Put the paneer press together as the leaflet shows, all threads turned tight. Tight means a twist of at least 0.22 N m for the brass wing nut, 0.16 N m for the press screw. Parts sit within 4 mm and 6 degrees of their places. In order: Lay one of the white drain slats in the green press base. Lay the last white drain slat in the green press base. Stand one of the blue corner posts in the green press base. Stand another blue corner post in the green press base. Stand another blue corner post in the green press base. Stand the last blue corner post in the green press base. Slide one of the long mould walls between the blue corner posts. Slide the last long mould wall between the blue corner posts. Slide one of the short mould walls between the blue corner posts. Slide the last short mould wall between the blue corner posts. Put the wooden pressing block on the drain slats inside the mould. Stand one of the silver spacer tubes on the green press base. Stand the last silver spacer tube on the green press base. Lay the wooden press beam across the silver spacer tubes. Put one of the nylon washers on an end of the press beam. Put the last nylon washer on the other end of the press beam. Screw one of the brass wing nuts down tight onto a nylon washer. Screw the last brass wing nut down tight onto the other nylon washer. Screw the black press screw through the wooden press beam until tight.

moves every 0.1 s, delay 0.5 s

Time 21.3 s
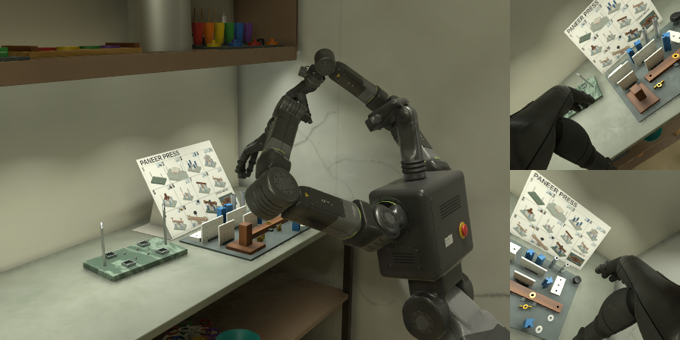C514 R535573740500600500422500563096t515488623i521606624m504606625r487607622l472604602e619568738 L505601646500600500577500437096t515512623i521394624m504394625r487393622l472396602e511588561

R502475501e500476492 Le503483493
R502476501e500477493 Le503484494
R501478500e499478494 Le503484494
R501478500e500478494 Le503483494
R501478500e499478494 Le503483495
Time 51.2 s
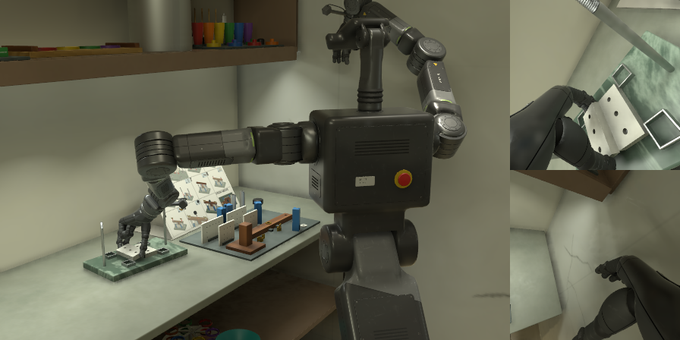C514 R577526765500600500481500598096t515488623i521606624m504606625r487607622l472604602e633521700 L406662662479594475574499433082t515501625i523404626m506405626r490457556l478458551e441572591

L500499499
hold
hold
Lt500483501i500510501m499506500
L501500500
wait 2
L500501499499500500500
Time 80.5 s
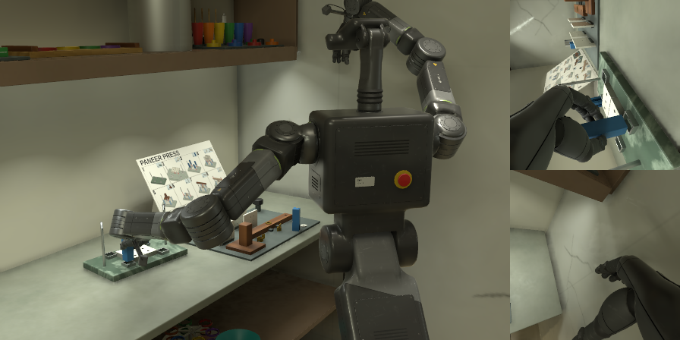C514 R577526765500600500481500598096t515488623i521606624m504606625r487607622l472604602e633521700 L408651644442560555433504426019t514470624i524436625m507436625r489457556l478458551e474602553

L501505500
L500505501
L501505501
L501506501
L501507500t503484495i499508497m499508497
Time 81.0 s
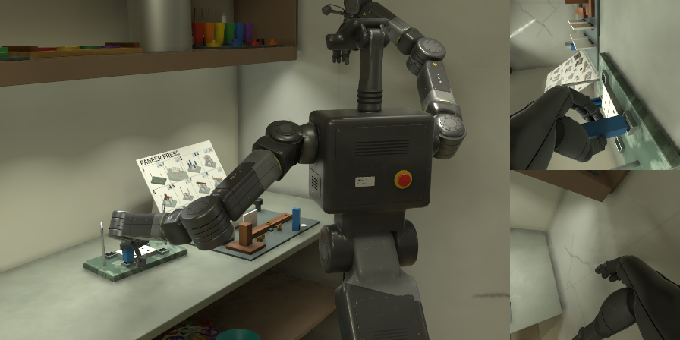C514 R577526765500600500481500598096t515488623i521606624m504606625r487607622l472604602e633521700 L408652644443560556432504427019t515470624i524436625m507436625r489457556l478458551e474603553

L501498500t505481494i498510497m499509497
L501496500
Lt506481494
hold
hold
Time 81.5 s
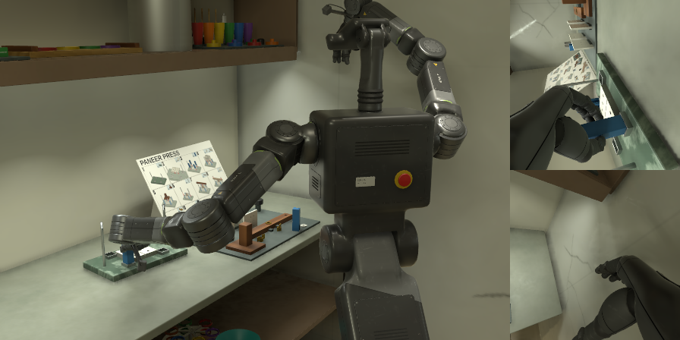C514 R577526765500600500481500598096t515488623i521606624m504606625r487607622l472604602e633521700 L408654644443559557432505427019t512470624i524436625m507436625r489457556l478458551e475605554

hold
L501497500501500501500t503486496i499508497m500505498
L501495500502501502500
L501495500504502505500
L502498500505503507500
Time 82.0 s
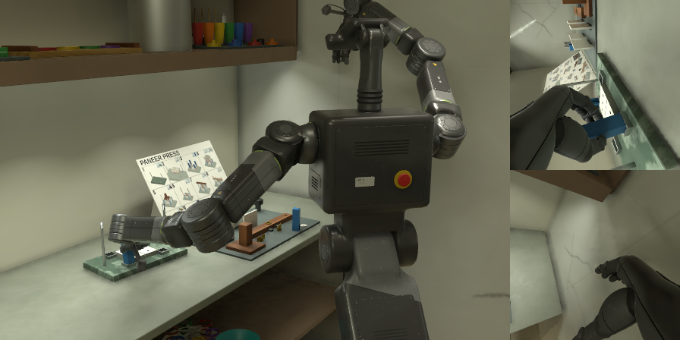C514 R576526765500600500481500598096t515488623i521606624m504606625r487607622l472604602e633521700 L408654644443560557432504427018t514470624i523436625m506437625r489457556l478458551e475604554

L502500499505503507500
L502500500504503506500
L501499500502501504500
hold
hold
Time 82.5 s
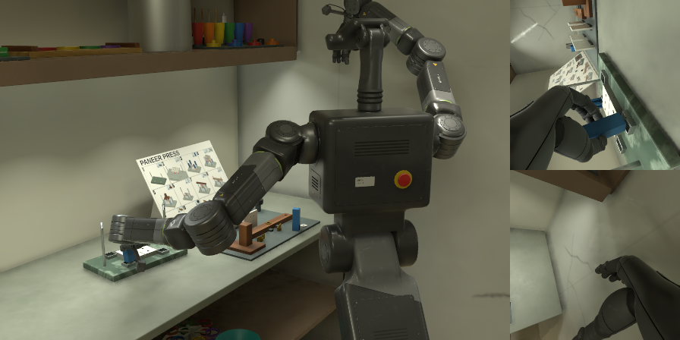C514 R577526765500600500481500598096t515488623i521606624m504606625r487607622l472604602e633521700 L408652644442555560430504428019t515470624i523435625m507437625r489457556l478458551e476606554

hold
L500500501496500502500
L500500502493500503500
L500500503
L501500502
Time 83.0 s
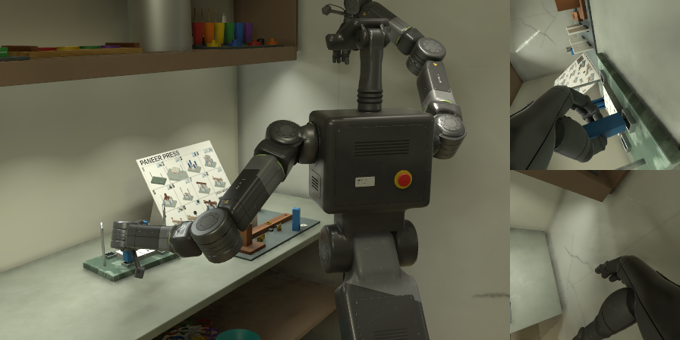C514 R577526765500600500481500598096t515488623i521606624m504606625r487607622l472604602e633521700 L408652643439548563428502430019t515470624i523435625m507437625r489457556l478458551e479611555

hold
hold
hold
hold
hold
L501501500
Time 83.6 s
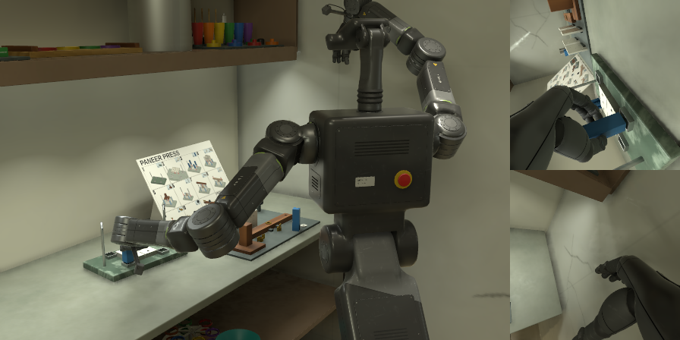C514 R577526765500600500481500598096t515488623i521606624m504606625r487607622l472604602e633521700 L407653644438551560428496430019t515470624i523435625m507437625r489457556l478458551e478608554

L501502500
L501503501
L501503501
L501504501
L501504500t501486496m499504498
L501504501
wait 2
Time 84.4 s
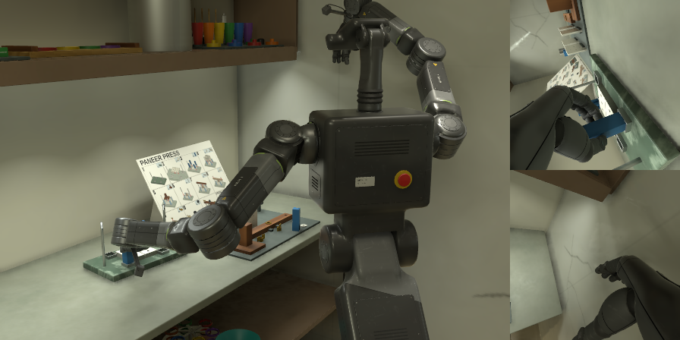C514 R577526765500600500481500598096t515488623i521606624m504606625r487607622l472604602e633521700 L408654644438550560428496430019t515470624i523435625m507437625r489457556l478458551e478608554

hold
Lt501493498i500504499m500502499
L501498500t501500500i500501500m500501500
Lt500501500i500499500m500499500
Lt500501500i500498500m500498500
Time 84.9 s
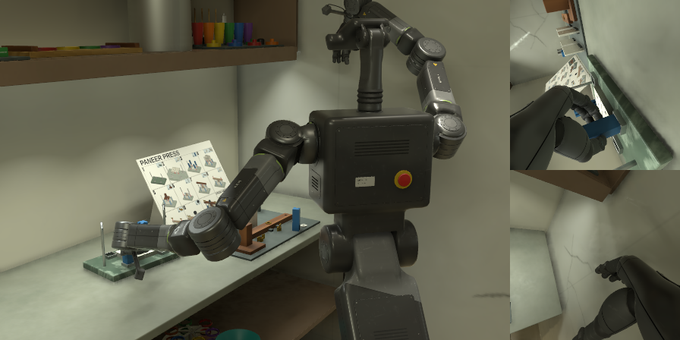C514 R577526765500600500481500598096t515488623i521606624m504606625r487607622l472604602e633521700 L408656644438550560428496430019t514470624i523435625m506437625r489457556l478458551e478610555

Lt500502500i500498500m500497500
Lt500503500i500497500m500497500
Lt500509500i500492500m500491500r500502503l500501503
Li500493500r500501503
Lm500494500r500502507l501502506
L501499502
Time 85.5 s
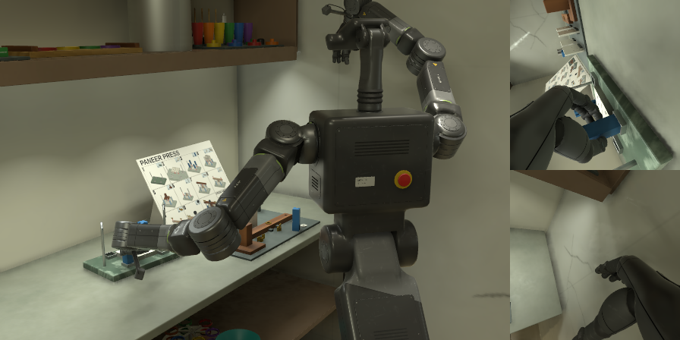C514 R577526765500600500481500598096t515488623i521606624m504606625r487607622l472604602e633521700 L408656643438551560428496430023t514472624i523433625m506435625r489457556l478458551e478610555

Lt501501500r500500504l500500503
Lr500500502l500500502
Lr500500502
hold
Ll501500501
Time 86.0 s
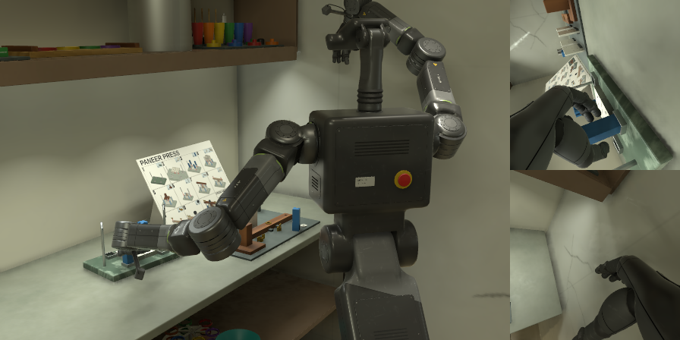C514 R577526765500600500481500598096t515488623i521606624m504606625r487607622l472604602e633521700 L408656643438550560428496430040t514480624i523425625m506426625r490459560l478460554e478610555

L500494501
L500485501
L502471502499500500500r500501501e495481492
L505458503e493472489
L516455510497503498500
L534462521494508495500
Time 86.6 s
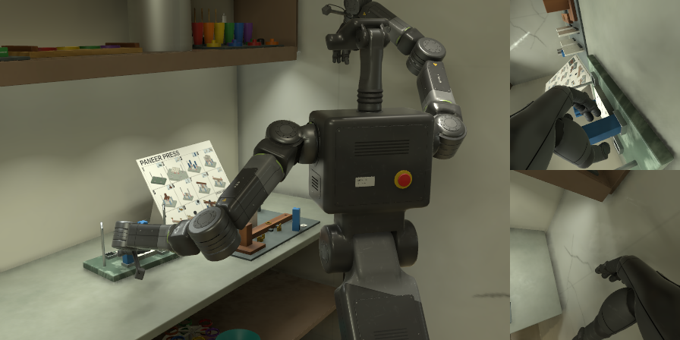C514 R577526765500600500481500598096t515488623i521606624m504606625r487607622l472604602e633521700 L408656644438550560428496430041t515481624i523425625m506425625r490459565l478461559e478610555

L550472531491512493500t500499500
L558482536490513492500t500494500i500503500m500502500r500500499
L560489537489513492500t500498500i500502500
L561492538488513492500t500496500i500502500
L560495538488514493500t501489498i500506499m500506499r500499498l500500498
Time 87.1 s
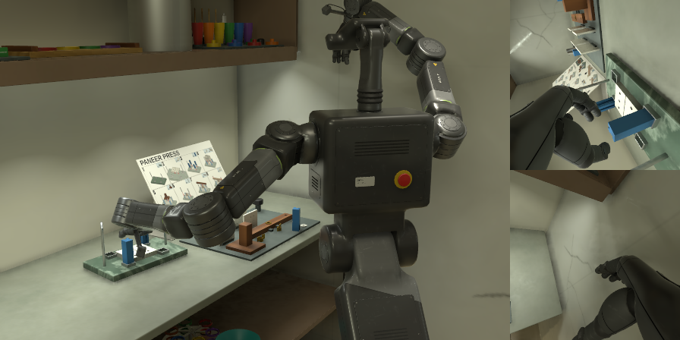C514 R577526765500600500481500598096t515488623i521606624m504606625r487607622l472604602e633521700 L411640646441553560427495432041t515481624i523425625m506425625r490460566l479461559e476600551

L560496538488514493500t500499500i500501500m500501500r500499500l500500501
L560498537488513494500t499504500r500500501l500500501
L561498538487513495500m500498501
L561500539487513495500
L562501539487514495500
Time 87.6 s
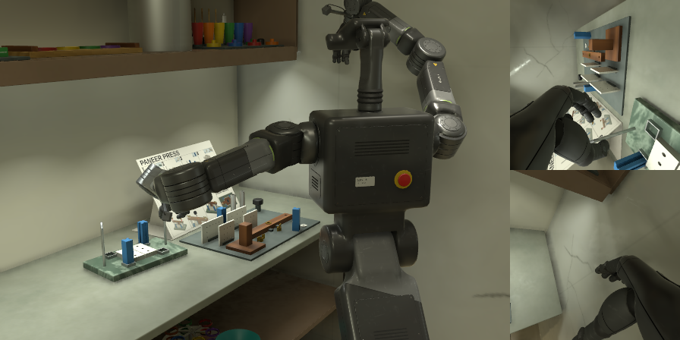C514 R577526765500600500481500598096t515488623i521606624m504606625r487607622l472604602e633521700 L439634665462571559413496450034t515477624i523428625m506427625r490460566l479461559e464582555

L562502539487514496500
L562502538486514497500
L562503538486513498500
L561504538486513499500e505497591
L562505538487513499500e517496593
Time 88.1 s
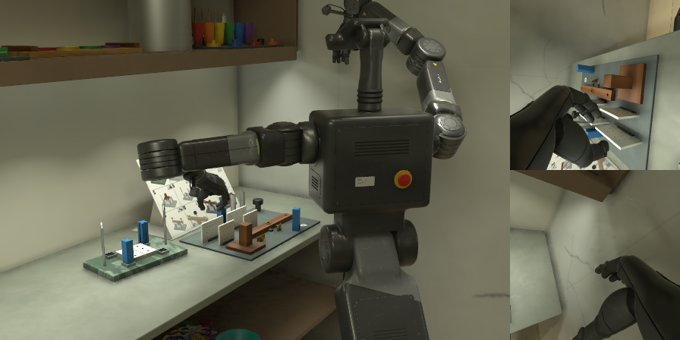C514 R577526765500600500481500598096t515488623i521606624m504606625r487607622l472604602e633521700 L468634684483586549404497472035t515478624i523428625m506428625r490460566l478461560e445573579

L562505537487513500500e527496590
L563507537487513500500
L562508536487513501500
L559509534488513501500
L552509530490511502500e553509559
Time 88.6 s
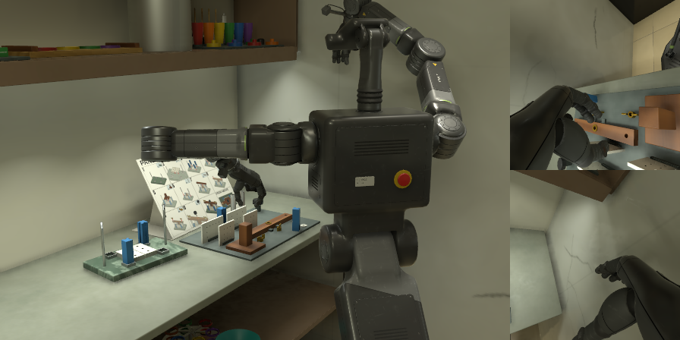C514 R576526765500600500481500598096t515488623i521606624m504606625r487607622l472604602e633521700 L497637704497596529400498495035t515478624i523428625m506428625r490460566l478461560e438572622

L540510523492508502500e546508543
L529510515495506501500e536507530
L517509508497504501500
L507503503
hold
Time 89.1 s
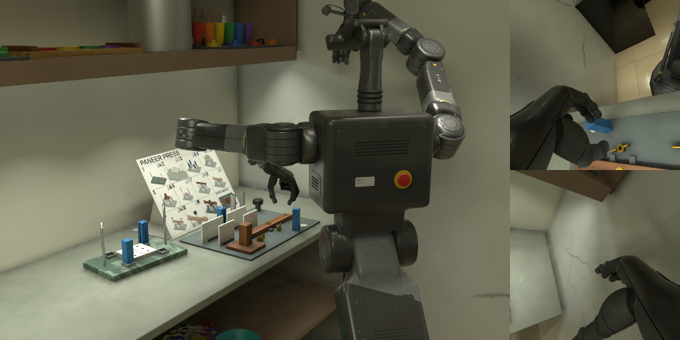C514 R577526766500600500481500598096t515488623i521606624m504606625r487607622l472604602e632521700 L525642722501600507401500517035t515478624i523428625m506428625r490460566l478461560e455573664

hold
L500499499
hold
hold
hold
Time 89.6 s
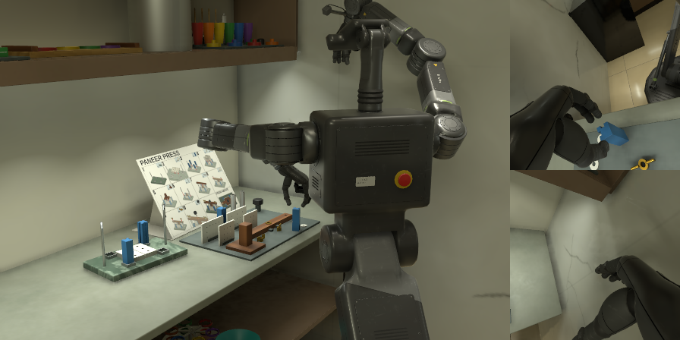C514 R577526766500600500481500598096t515488623i521606624m504606625r487607622l472604602e633521700 L536646729500600500403500525035t515478624i523428625m506428625r490460566l478461560e470576679

L500499498
hold
hold
hold
L501507499
L502515499
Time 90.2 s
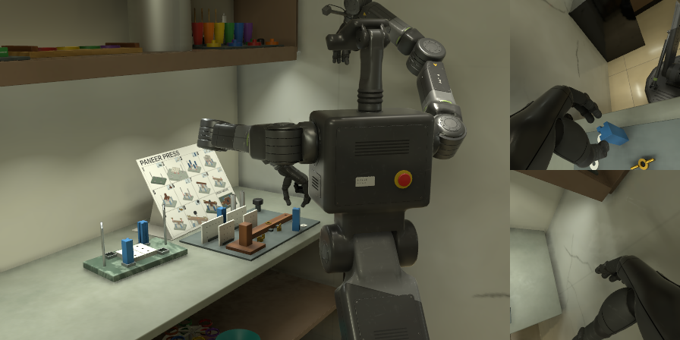C514 R577526766500600500481500598096t515488623i521606624m504606625r487607622l472604602e633521700 L535646729500600500403500525035t515478624i523428625m506428625r490460566l478461560e469576679

L502520499
L501516500t500498501i500502500m500503500
L500510499t500492501i500508500m500509500
L500504499t500488500i501511500m500512500
Lt500488500i500512500m500511500
Lt501494498i500501499m500502498r500500499
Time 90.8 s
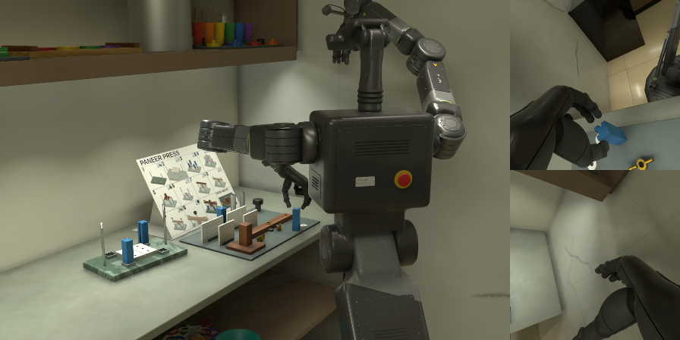C514 R577526765500600500481500598096t515488623i521606624m504606625r487607622l472604602e633521700 L536649728500600500403500525035t515478624i523428625m506428625r490460566l478461560e470578679

Lt502486495i499503498m500504497r500500497l501500498
Lt503478492i498507497m499508495
Lt502480493i498509497r500500497l501500497
L499493498500499500500t502480494i498511497m499511496r500500497
L497484497500497500500r500500497l501500498
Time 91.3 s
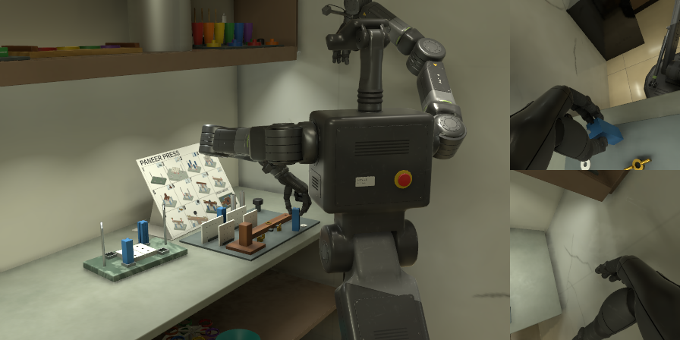C514 R577526765500600500481500598096t515488623i521606624m504606625r487607622l472604602e633521700 L536653729500600500403500525020t515472625i524437626m506437626r490460566l478461560e471581679

L488474493500492500500m500511496r500500497l501500498e481482488
L476469488500483500500t501480493l500500498e468476477
L462469481500474500500r500499497l500500498e454474460
L453473476500468500500e449477447
L447477474500465500500r500499498l500499498e450479438
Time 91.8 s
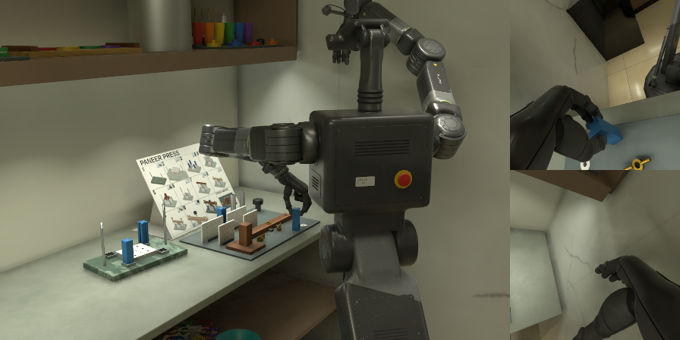C514 R577526766500600500481500598096t515488623i521606624m504606625r487607622l472604602e633521700 L536653728500600500403500524019t515469624i523435625m506436625r490460562l479461557e470581679

L447483473500464500500e457483436
L448486474500464500500
L450489474500464500500r500499499l500499499
L449491474499464500500
L449492473499463500500
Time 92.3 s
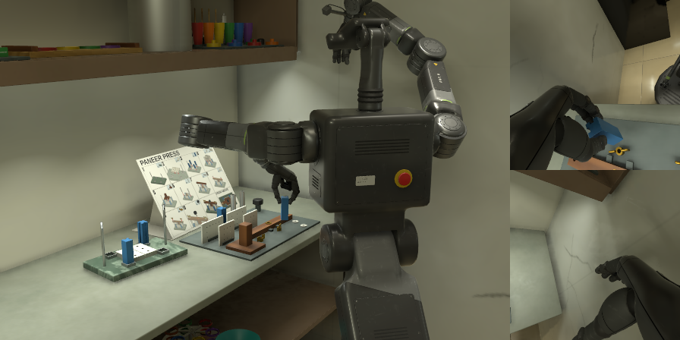C514 R577526765500600500481500598096t515488623i521606624m504606625r487607622l472604602e633521700 L523640722500600500400500493018t515470624i523436625m506436625r490459558l479461553e454570664

L449494474499464500500r499499499l500499499
L449495474500464500500
L448497474500464500500
L449498474500464501500
L448500474499463501500e509516448
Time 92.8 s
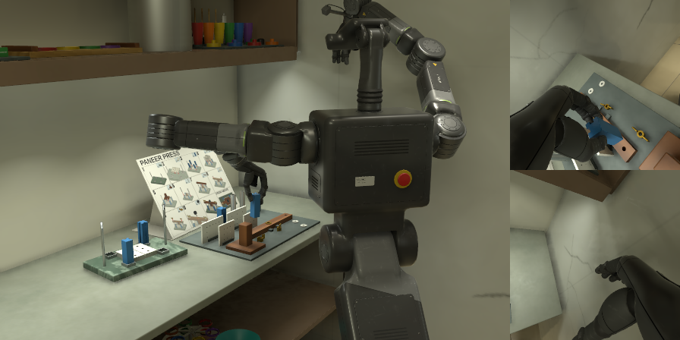C514 R576526765500600500481500598096t515488623i521606624m504606625r487607622l472604602e633521700 L497634708500600500423500437018t515470624i523436625m506436625r490458557l478459552e439566630

L450501474499464500500e511517454
L449503474500464500500e513516459
L448505474500464501500e513513465
L448507475499464501500e512512472
L449510475499464500500
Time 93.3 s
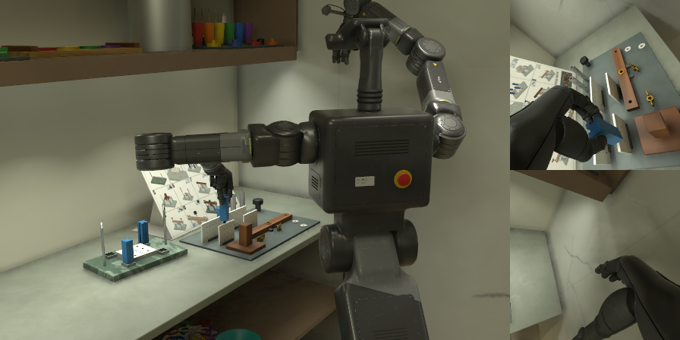C514 R576526765500600500481500598096t515488623i521606624m504606625r487607622l472604602e633521700 L472632694500600501474501404018t515470624i523436625m506436625r489458556l478458551e439573598

L451513476500465500500
L456519478500469501500
L467520484500476501500
L479521490499485501500
L490516495499492500500e499503502
